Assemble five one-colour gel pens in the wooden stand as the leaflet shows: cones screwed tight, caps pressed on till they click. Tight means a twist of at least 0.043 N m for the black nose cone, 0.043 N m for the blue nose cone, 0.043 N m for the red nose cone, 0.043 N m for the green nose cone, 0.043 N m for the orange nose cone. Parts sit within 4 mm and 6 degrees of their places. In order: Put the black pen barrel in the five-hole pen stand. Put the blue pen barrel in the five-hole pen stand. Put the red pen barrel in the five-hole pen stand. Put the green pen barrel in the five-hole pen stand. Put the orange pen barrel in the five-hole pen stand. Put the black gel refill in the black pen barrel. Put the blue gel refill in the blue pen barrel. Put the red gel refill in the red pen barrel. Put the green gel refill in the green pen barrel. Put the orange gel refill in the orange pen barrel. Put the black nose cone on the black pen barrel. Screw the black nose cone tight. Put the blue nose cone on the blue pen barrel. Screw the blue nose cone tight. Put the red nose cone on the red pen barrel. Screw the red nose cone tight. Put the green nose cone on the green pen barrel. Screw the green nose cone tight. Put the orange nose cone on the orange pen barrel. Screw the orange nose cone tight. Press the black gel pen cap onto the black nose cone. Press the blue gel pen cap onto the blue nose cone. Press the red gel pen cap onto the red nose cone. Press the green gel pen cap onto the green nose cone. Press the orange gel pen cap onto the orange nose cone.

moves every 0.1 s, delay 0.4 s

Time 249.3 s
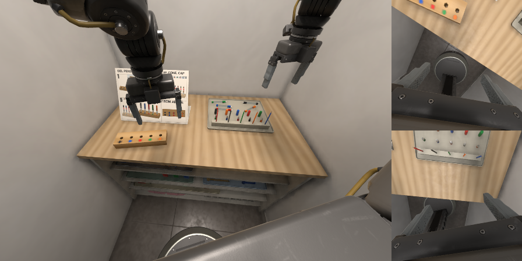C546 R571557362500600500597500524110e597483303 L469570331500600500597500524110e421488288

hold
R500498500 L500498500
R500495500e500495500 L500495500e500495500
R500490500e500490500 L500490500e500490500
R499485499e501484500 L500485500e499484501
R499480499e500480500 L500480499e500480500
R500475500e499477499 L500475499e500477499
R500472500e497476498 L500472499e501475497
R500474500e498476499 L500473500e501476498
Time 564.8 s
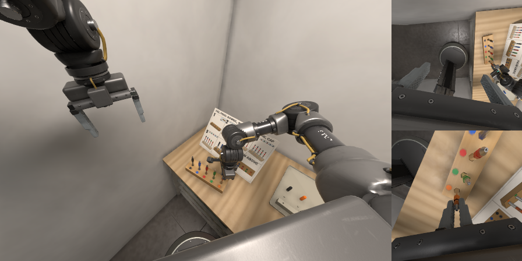C546 R534669329500600500506500600011e589577340 L445565317504600492588500547110e396487278

hold
hold
R500501500
hold
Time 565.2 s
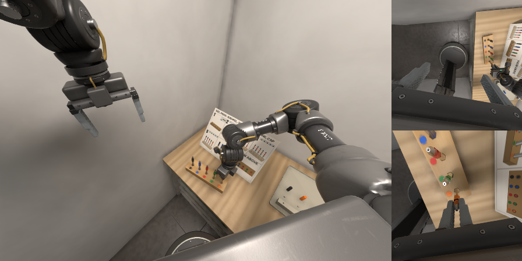C546 R534669329499600500576501565011e589576340 L445565317504600492588500547110e396487278

R500501500500500500515
R501501500500500500508
hold
hold
R500500500500487500500
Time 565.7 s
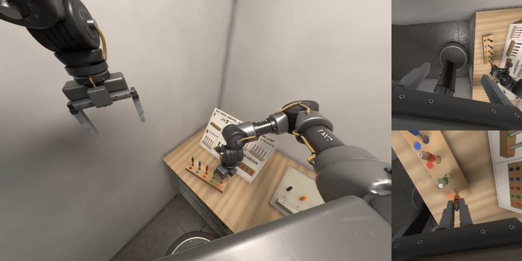C546 R534669329499600500578500563011e589576341 L445565317504600492588500547110e396487278

R499500500500466500500e497495502
R499500500500449500500
R499499500500443500500
R501499500500442500500
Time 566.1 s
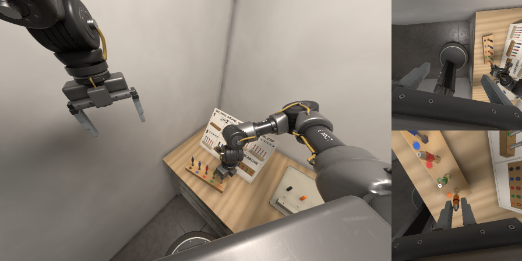C546 R534669329499600500574500567019e589576340 L445565317504600492588500547110e396487278

R500499500500441500500e497495502
R500500500500442500500
R500500500500441500500e495493503
R500500500500442500500
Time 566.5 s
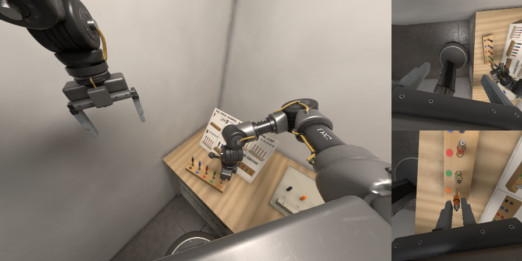C546 R534670329500600500518500598019e588575341 L445565317504600492588500547110e396487278

R500500500500442500500
R500500499500442500500
R500500500500443500500e496495502
R500500500500442500500
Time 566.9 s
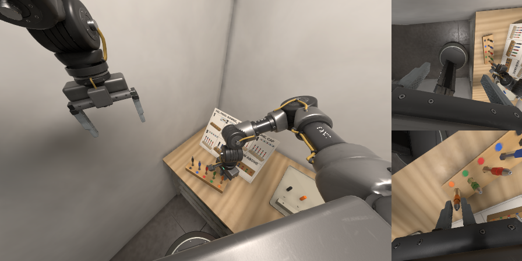C546 R534669329500600499433501574019e586572342 L445565317504600492588500547110e396487278

R500500500500441500500e496492503
R500500500500441501500
R500499500500442500500
R500499500500442500500
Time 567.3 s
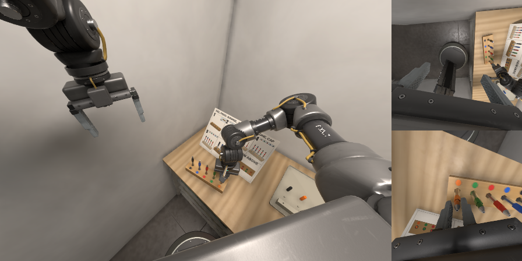C546 R534670329501600499401501512019e585571343 L445565317504600492588500547110e396487278

R500500500500442500500e495494502
R500500500500442500500
R500500500500441500500
R500500500500441501500
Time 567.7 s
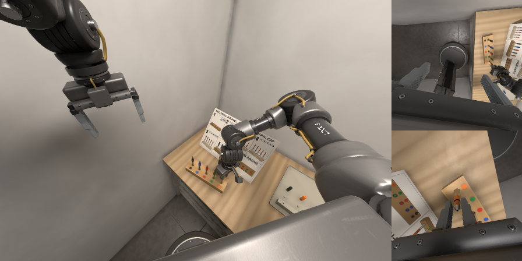C546 R534669329501600500431501428019e584568344 L445565317504600492588500547110e396487278

R500500500500442500500e496493502
R500500500500442500500
R499499499500442500500
R500499500500455500500
